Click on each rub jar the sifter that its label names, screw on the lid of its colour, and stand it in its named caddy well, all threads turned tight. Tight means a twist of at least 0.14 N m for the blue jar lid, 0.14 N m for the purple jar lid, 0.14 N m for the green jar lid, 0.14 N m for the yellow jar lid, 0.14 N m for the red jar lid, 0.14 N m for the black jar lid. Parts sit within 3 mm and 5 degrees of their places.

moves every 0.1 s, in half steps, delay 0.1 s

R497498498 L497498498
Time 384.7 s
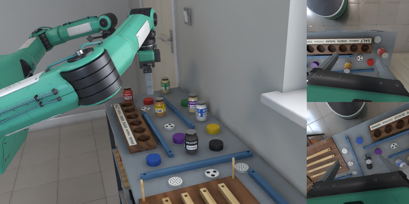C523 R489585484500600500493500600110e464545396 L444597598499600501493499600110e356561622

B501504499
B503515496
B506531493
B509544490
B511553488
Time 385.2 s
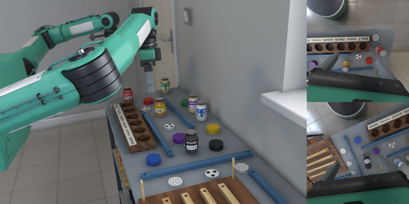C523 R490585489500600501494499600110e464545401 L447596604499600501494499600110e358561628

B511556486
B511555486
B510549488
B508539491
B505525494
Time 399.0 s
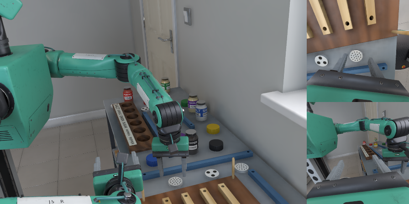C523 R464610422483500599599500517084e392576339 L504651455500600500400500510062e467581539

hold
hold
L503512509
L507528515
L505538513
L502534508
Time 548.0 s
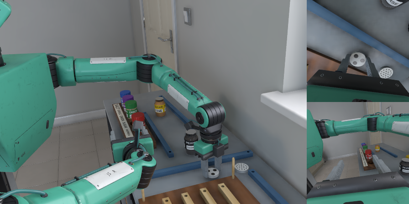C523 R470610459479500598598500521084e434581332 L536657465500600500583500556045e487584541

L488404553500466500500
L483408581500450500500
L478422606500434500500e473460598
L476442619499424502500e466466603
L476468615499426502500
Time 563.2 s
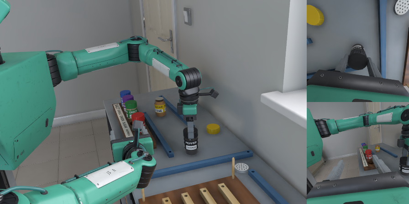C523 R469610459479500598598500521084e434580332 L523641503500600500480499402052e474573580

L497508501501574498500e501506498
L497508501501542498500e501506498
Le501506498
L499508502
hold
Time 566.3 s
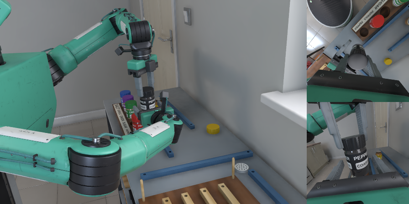C523 R484610508466500594594500534084e462585376 L484597506500600500561500579052e458543593

hold
hold
hold
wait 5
R499496494500500500463
R501496491
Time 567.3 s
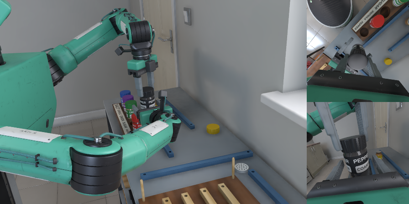C523 R483610510466500594594500534084e462586378 L484597506500600500561500579052e458543593

hold
L498498499500504500500
L498498499500520500500
L498498499501542498500
R498498499500498500493 L498496499503568499500
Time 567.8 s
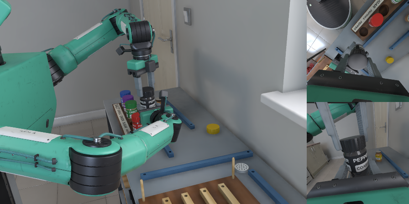C523 R484610509467500594594500533052e462585377 L484597506500600500568500573052e458544593

R498498499500498500504 L498498499502590501500e506510499
L500498500502600501500
L498496499500600500500
R497498498 L499496497500600500500
L499498497503600499500e509514497
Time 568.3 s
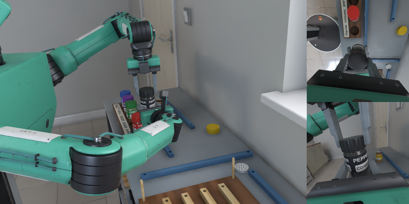C523 R484610509466500594594500534052e462585378 L485597506500600500600500499052e459547594

L499498497503600499500
L499496497501602498500e507512497
L499496497500602500500
L498496496500600500500e507514497
L498498496501600498500
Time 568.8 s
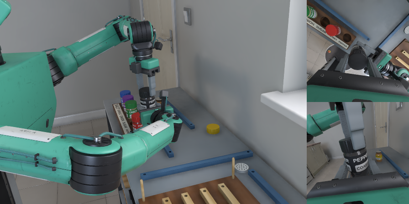C523 R484610509466500594594500534052e462585378 L485598506500600500560500420052e461551593

L498496496501602498500e507514497
R496498499500500500500 L498496496500602500500
R496498499 L498496496500600500500e506510495
L496496495500590500500
L495498497501574498500
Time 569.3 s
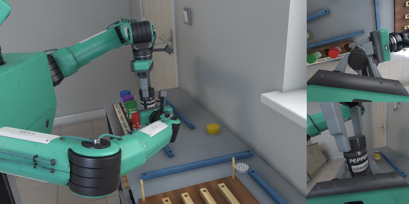C523 R484610509469500595595500531053e462586376 L486598505500600500479500402053e462555593

L495498497500548500500
L497498498500522500500
hold
hold
R496496499500492500532
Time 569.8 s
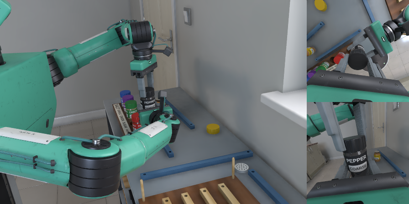C523 R484610509469500595595500531052e462586376 L485598505500600500456500410052e463556593

hold
R497498498
hold
R500498490
R503498478
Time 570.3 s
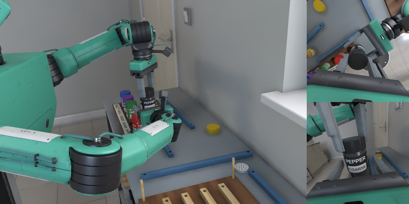C523 R484610509466500594594500534084e462585377 L485598505500600500453500412052e463556593

R512498455 L496496499500492500500
R520498426e486488457 L492496502500482500500
R517498398500502500500e474486431 L485496504500464500500e493494507
R504498379500504500500e459490408 L479496510500440500500e488490511
R478498373500508500500e446492392 L472496512500418500500e484488516
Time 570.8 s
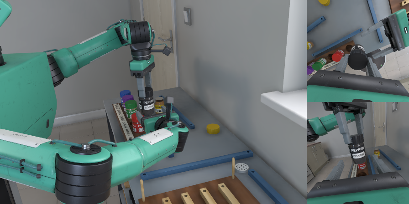C523 R487610491467500594594500533084e459583367 L484598506500600500471500404052e462556594

R453498378500510500500e431492385 L465496515500402500500e480490518
R437498394500512500500e424494392 L463506518500392500500e479494520
R430498411500512500500e422498405 L463522518500390500500e480502522
R438498435500510500500e435498428 L466546518498396499500e482510519
R455500459500506500500 L470574516498406499500e485524521
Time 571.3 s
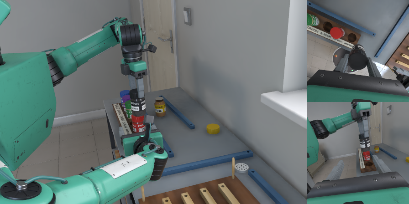C523 R474610463477500597597500523084e440581339 L475601510500600500558500419052e456554599

R475498480 L476592513500426500500e494532515
L484598509500452500500e502538508
L491584506500474500500e504534505
L494558501e506528502
L496530499e504514501
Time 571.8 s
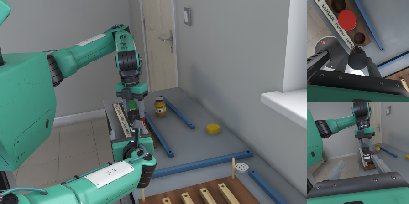C523 R470610459479500598598500521084e434581332 L471624513500600500590500456052e454562603

L497510498500500500500e504504498
L498500499
hold
hold
hold
L505500513
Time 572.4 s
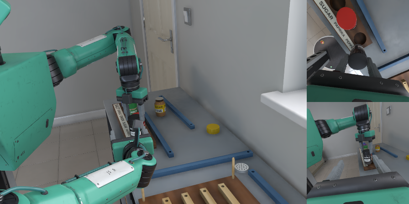C523 R470610460479500598598500521084e434580332 L471627513500600500590500456052e455563603

L513504526
L520510541
L521514546
L516512533
L507510515
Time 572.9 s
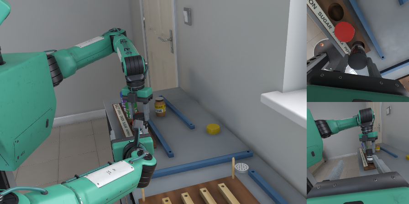C523 R470610460479500598598500521084e434580332 L475630522500600500590500456052e449566608

L501508503
L498508499
L498510499
L498510499
L498506499
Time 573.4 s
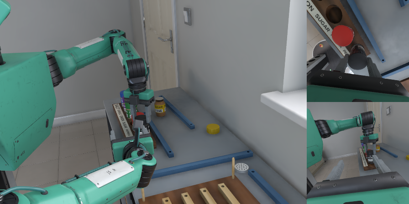C523 R470610460479500598598500521084e434580332 L476633523500600500590500456052e448568609

hold
hold
hold
L496508499
L496520499
L498518499
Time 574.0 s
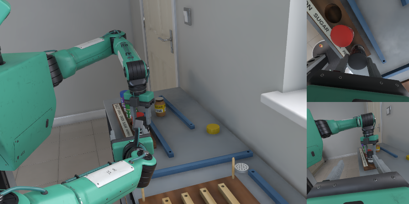C523 R470610460479500598598500521084e434580332 L476636523500600500590500456052e448569609

L498510499500500500512
L498504499
hold
hold
L498494499
L498480499497498501500
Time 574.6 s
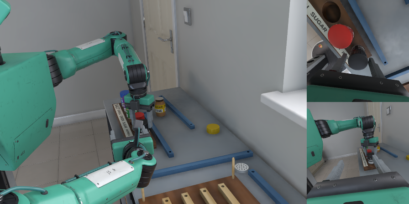C523 R470610460479500598598500521084e434580332 L476638523500600500590500456064e448570609

L499462497493498503500e490486508
L508436491492494504500e495476504
L522414482492486504500e508466488
L548408465492472502500
L573416451492458502500
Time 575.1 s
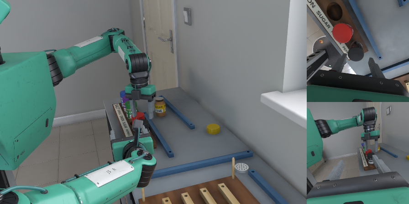C523 R470610460479500598598500521084e434580332 L479626521498600495592500461064e448565609

L596440438492446502500
L609468430492438502497e569474428
R498500499 L614488426491436499500e568484426
L617496425491434496500e563486422
L616500427491434496500e562490414
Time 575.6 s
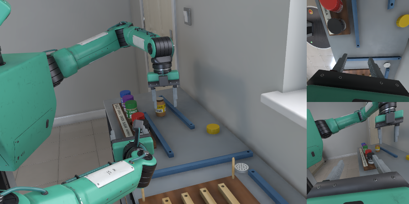C523 R470610459479500598598500521084e434581332 L504613505501599487600500508061e462558594

L618502428493434495500e560496410
L618510431498436496500e559500400
L618524431499436497500e557504389
L617554430499434497500e554518379
L615580431499434497500
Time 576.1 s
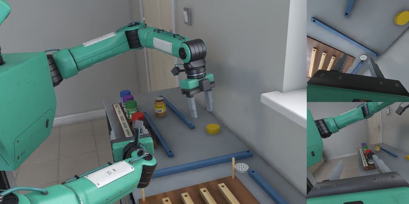C523 R470610459479500598598500521084e434581332 L535615487510599487578501563061e477556569

L604598441499442497500
L588602449499450497500
L563604466499464497500e519566409
L536598479501478496500e511558432
L516578494e506548463
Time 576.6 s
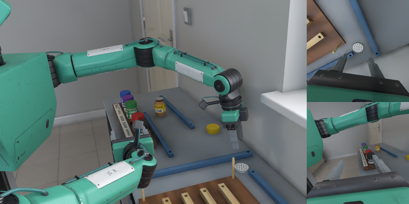C523 R470610459479500598598500521084e434580332 L561638472515599493540501592061e487570540

L504554501e503536482
L501522503498500499500
hold
hold
hold
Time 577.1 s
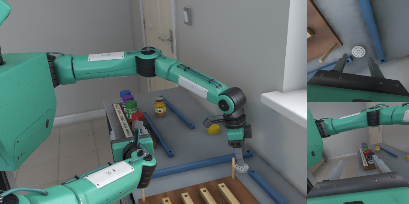C523 R470610459479500598598500521084e434581332 L563651471516598493536500593061e488576535

hold
hold
L496498502
hold
L498498503
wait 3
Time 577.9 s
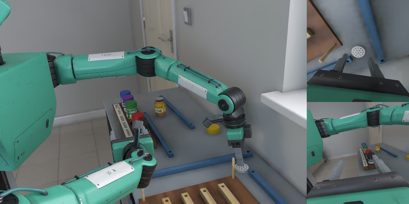C523 R470610459479500598598500521084e434580332 L563651471516598494536500593061e488576536

L497512501
L496526502
L496534502
L498532503
L497524501
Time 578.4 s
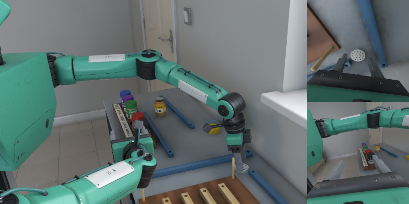C523 R470610459479500598598500521084e434580332 L563657471516598494536500593061e488579535

L497514501500500500460
L497506501500500500460
L499502502500500500460
L497500501500500500490
L497500501501500498490
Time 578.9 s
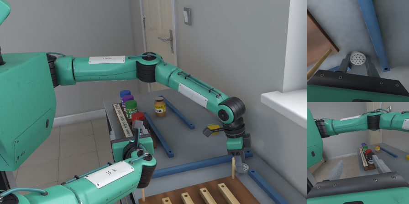C523 R470610459479500598598500521084e434580332 L563660471516598494536500593045e488581535

L497500501500500500490
L499500502500500500500
hold
hold
L491484513500498500500
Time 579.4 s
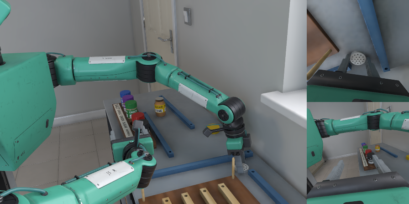C523 R470610459479500598598500521084e434581332 L563660471516598494536500593045e488581535

L485466529500496500500
Re502502501 L474436555500494500500e493452566
L459414576500492500500e484438593
L448400600500488500500e472430614
L440404614500486500500
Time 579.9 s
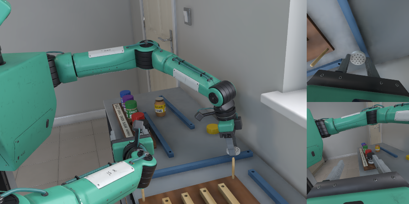C523 R470610459479500598598500521084e434581332 L556646483517598495531500595045e486572549

L439422621499484502500
L439444621501486503500
L439470621502486501500e442484606
L437488619502486501500e434490603
L437496619499484502500e431502596
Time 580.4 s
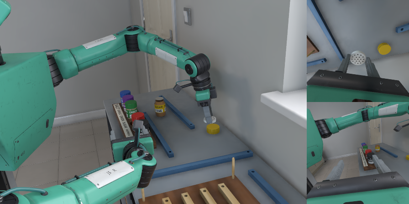C523 R470610459479500598598500521084e434581332 L540631514518598497518500598045e472561581

L437500619499484502500e422508595
L437498619502486501500
L437498619502486501500
L437498619502486501500
L438498618500486500500
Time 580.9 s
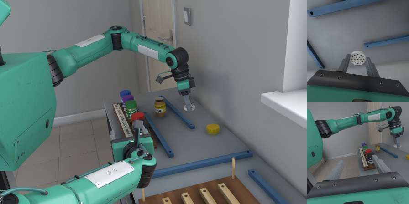C523 R470610459479500598598500521084e434581332 L524631545518598499505500600045e451563606

L438496618500484500500
L438498618502484501500
L438498618502486501500
L440498614502486501500
L446496603500486500500
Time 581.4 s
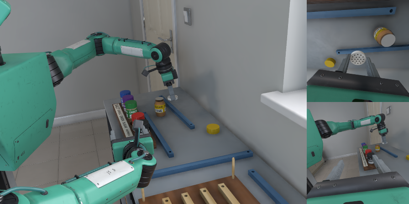C523 R470610460479500598598500521084e434581332 L508631576518598501492500600045e423572623

L453496586502488501500
L466496559
L479498537502496501500
L489498516
L495498504
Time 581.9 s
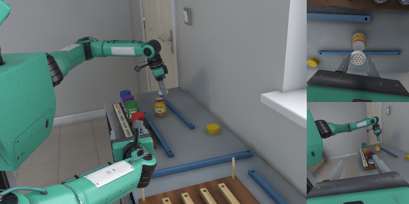C523 R470610460479500598598500521084e434581332 L499631594517599503484500599045e405578628

hold
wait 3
L499498494
hold
hold
hold
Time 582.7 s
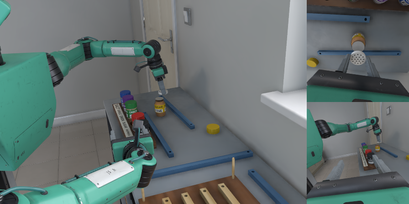C523 R470610460479500598598500521084e434581332 L499631594517599503484500599045e405578628

L491500496
L481506492
L474512489
L474518489
L481516492
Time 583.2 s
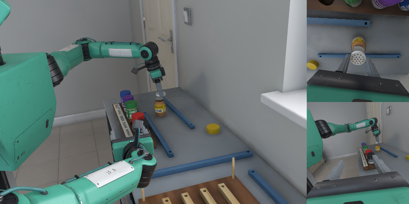C523 R470610460479500598598500521084e434581332 L495633592517599503484500599045e403579629

L491510496
L497508498
L498508499
L498512499
L498514499
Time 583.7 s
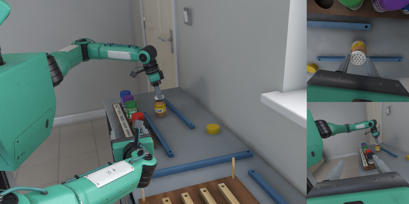C523 R470610460479500598598500521084e434581332 L494637592517599503484500599045e401579629

L498510499
L498510499498500499500
hold
hold
L498500499
L498492499
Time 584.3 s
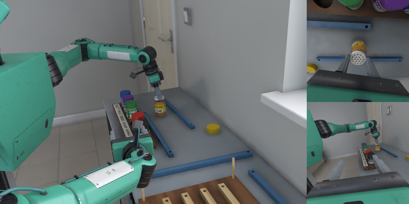C523 R470610459479500598598500521084e434581332 L494637592518598504484499599045e401579629

L497486501
L496482502
hold
hold
hold
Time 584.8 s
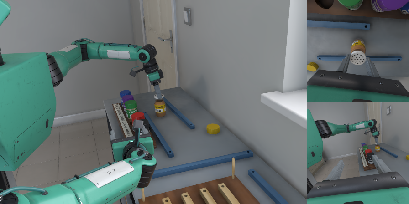C523 R470610460479500598598500521084e434581332 L494635592517598503484500599045e401579629

hold
L498500499
L498504499
L498508499
L498512499
L498514499
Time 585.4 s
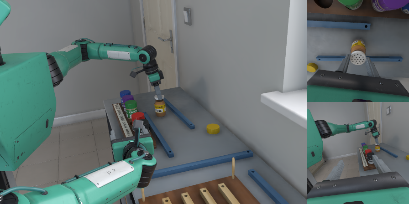C523 R470610460479500598598500521084e434581332 L494637592518598503484500599045e401579629

L498510499
hold
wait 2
L497510498
L497522498
L498528499
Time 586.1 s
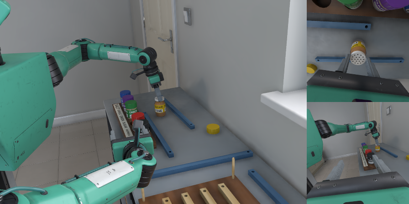C523 R470610460479500598598500521084e434581332 L494639592518598503484500599045e401579629

L498530499
L498530499
L498526499
L498514499
L498498499
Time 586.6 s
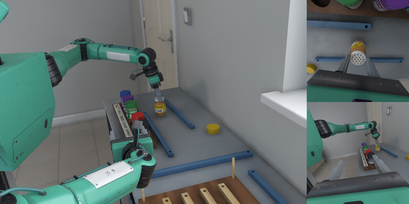C523 R469610459479500598598500521084e434581332 L494639592519598503484500599045e401579629

L497486498
L497476498
L497476498
hold
hold
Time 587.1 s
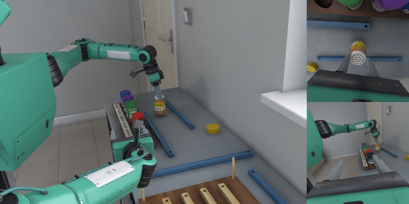C523 R470610460479500598598500521084e434581332 L494636592518598503484500599045e401579629

hold
L498504499
L497512498
L497512498
L498508499500500500515
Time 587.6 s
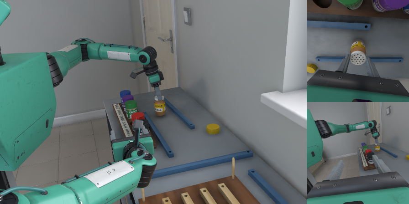C523 R470610460479500598598500521084e434581332 L494638592517598503484500599045e401579629

hold
hold
hold
L498496499
L498484499
L499470497
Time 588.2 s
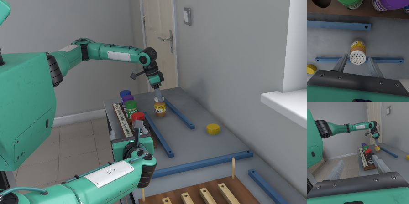C523 R470610460479500598598500521084e434581332 L494639592517598503484500599060e401579629

L504456491500498500500
L514450483500494500500
L535462466500490500500
L554480450500486500510
L574494432500480500500
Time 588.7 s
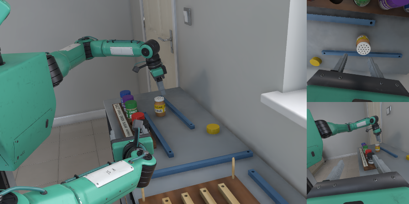C523 R470610460479500598598500521084e434581332 L499629587517598503479500598061e406577628

L586498421501478498500
L591498414501476498500e626466448
L591496414500476500500
L591494414499474502500
L589500413497474505500
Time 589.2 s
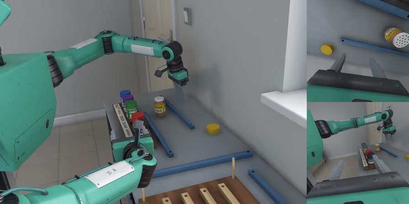C523 R470610460479500598598500521084e434581332 L523629567515599507459500591070e436570617

L589500413495476507500
L587502417495476507500
L576520426494478505500e585498413
L562540438494482505500e569510421
L540562460494490505500
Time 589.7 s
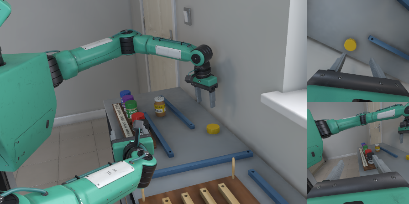C523 R470610459479500598598500521084e434581332 L545632546506600505440500580070e463567595

L521574476494494505500
L507564490494498505500
L499542497494500505500
L496518499
L497504501499500502500
